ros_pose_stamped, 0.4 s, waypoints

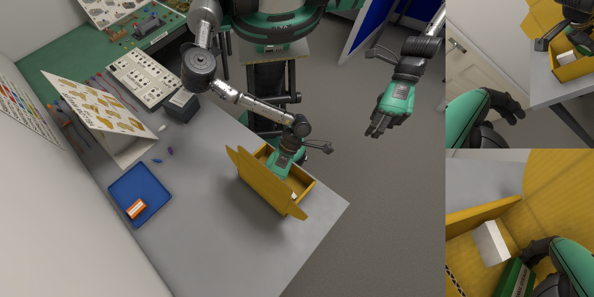R 539 -56 830, -8 -15 -99, 88 -48 0, 65, tips 15 8 124, 24 87 125, 7 87 125, -10 42 56, -22 41 51. L 439 242 967, 13 -6 -99, -88 46 -15, 60, tips 15 -9 124, 24 -84 125, 6 -84 125, -10 -40 66, -22 -39 60. Base. Camera 810 -163 1559, -49 -9 -87, 3 99 -12
right_pose: {position: {x: 0.5389, y: -0.0563, z: 0.8304}, orientation: {x: 0.856, y: 0.509, z: -0.074, w: 0.044}}
right_gripper: {position: 0.0649}
right_thumb: {thumb_x: 0.0154, thumb_y: 0.0076, thumb_z: 0.1245}
right_index: {index_x: 0.0240, index_y: 0.0875, index_z: 0.1253}
right_middle: {middle_x: 0.0065, middle_y: 0.0874, middle_z: 0.1253}
right_ring: {ring_x: -0.0104, ring_y: 0.0420, ring_z: 0.0561}
right_little: {little_x: -0.0218, little_y: 0.0414, little_z: 0.0510}
left_pose: {position: {x: 0.4393, y: 0.2419, z: 0.9666}, orientation: {x: -0.517, y: 0.853, z: -0.062, w: 0.041}}
left_gripper: {position: 0.0598}
left_thumb: {thumb_x: 0.0150, thumb_y: -0.0093, thumb_z: 0.1243}
left_index: {index_x: 0.0239, index_y: -0.0841, index_z: 0.1253}
left_middle: {middle_x: 0.0062, middle_y: -0.0840, middle_z: 0.1254}
left_ring: {ring_x: -0.0100, ring_y: -0.0398, ring_z: 0.0664}
left_little: {little_x: -0.0216, little_y: -0.0386, little_z: 0.0596}
base: {forward: 0.0000, left: 0.0000, turn_left: 0.000}

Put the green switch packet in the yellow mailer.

right_pose: {position: {x: 0.5386, y: -0.0569, z: 0.8179}, orientation: {x: 0.856, y: 0.509, z: -0.073, w: 0.044}}
right_gripper: {position: 0.0518}
right_thumb: {thumb_x: 0.0153, thumb_y: 0.0065, thumb_z: 0.1245}
right_index: {index_x: 0.0241, index_y: 0.0886, index_z: 0.1253}
right_middle: {middle_x: 0.0066, middle_y: 0.0885, middle_z: 0.1253}
right_ring: {ring_x: -0.0104, ring_y: 0.0411, ring_z: 0.0561}
right_little: {little_x: -0.0214, little_y: 0.0414, little_z: 0.0508}
left_gripper: {position: 0.0597}
left_thumb: {thumb_x: 0.0151, thumb_y: -0.0097, thumb_z: 0.1243}
left_index: {index_x: 0.0239, index_y: -0.0837, index_z: 0.1253}
left_middle: {middle_x: 0.0061, middle_y: -0.0837, middle_z: 0.1255}
left_ring: {ring_x: -0.0100, ring_y: -0.0400, ring_z: 0.0663}
left_little: {little_x: -0.0212, little_y: -0.0391, little_z: 0.0593}
base: {forward: -0.0001, left: -0.0001, turn_left: 0.000}
